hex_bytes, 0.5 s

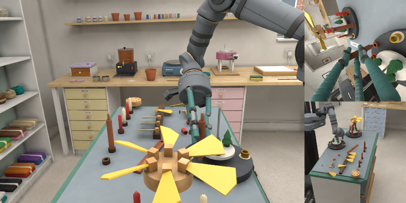R 115 293 541, -5 53 -84, -47 73 49, 27. Base. Camera 1256, -1 33 94, 100 4 0

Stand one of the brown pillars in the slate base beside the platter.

79A84B8548087DD7DAFFF800800800
